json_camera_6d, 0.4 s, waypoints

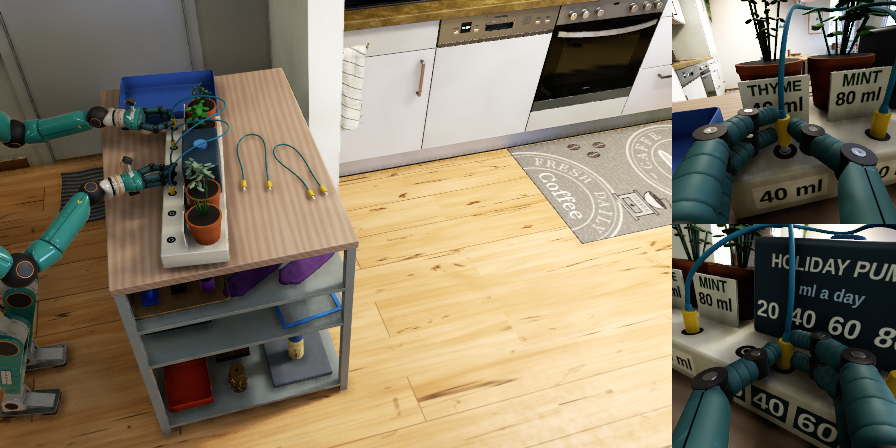R -508 -165 1895, 83 -32 45, 55 47 -69, 5, tips 0 -10 144, 12 12 146, -12 12 146. L -548 -341 2057, 100 5 4, -1 78 -63, 6, tips 0 11 144, 12 -12 146, -12 -12 146. Base. Camera 1293, 2 -71 -70
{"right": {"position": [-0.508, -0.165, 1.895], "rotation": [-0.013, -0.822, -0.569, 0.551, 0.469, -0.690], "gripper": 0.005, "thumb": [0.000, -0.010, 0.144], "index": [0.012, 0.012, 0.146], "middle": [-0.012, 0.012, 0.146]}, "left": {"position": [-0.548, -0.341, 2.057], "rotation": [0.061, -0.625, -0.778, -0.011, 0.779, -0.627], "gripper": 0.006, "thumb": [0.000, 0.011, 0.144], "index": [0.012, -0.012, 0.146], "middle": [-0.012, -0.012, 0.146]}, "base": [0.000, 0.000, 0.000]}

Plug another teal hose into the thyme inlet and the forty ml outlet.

{"right": {"position": [-0.505, -0.165, 1.898], "rotation": [-0.012, -0.823, -0.568, 0.552, 0.468, -0.690], "gripper": 0.000, "thumb": [0.000, 0.018, 0.127], "index": [0.012, -0.012, 0.133], "middle": [-0.012, -0.013, 0.133]}, "left": {"position": [-0.547, -0.335, 2.064], "rotation": [0.062, -0.626, -0.777, -0.011, 0.778, -0.628], "gripper": 0.000, "thumb": [0.000, -0.014, 0.130], "index": [0.012, 0.008, 0.136], "middle": [-0.012, 0.009, 0.136]}, "base": [0.000, 0.000, 0.000]}
